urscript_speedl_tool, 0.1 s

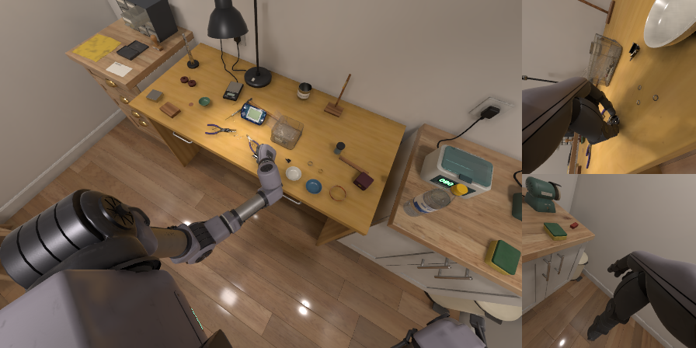R 481 587 -165, 12 99 7, 95 -10 -30, 96, tips 15 -12 123, 26 105 124, 5 106 125, -16 106 122, -40 102 103. L -3 778 453, -47 80 37, -47 13 -87, 7, tips 15 -30 124, 22 -61 125, 5 -44 72, -11 -40 64, -27 -38 58. Base. Camera 1547, 0 90 43, 100 0 0

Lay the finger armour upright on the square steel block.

speedl(in_tool([0.000, 0.000, 0.000, 0.00, 0.00, 0.00]), a=5) # right
rq_move(0) # right
set_thumb([0.000, 0.000, 0.000]) # right
set_index([0.000, 0.000, 0.000]) # right
set_middle([0.000, 0.000, 0.000]) # right
set_ring([0.000, 0.000, 0.000]) # right
set_little([0.000, 0.000, 0.000]) # right
speedl(in_tool([0.000, 0.000, 0.000, 0.00, 0.00, 0.00]), a=5) # left
rq_move(255) # left
set_thumb([0.000, 0.000, 0.000]) # left
set_index([0.000, 0.000, 0.000]) # left
set_middle([0.000, 0.000, -0.011]) # left
set_ring([0.000, 0.000, -0.011]) # left
set_little([0.000, 0.000, 0.000]) # left
set_base([0.000, 0.000, 0.00])
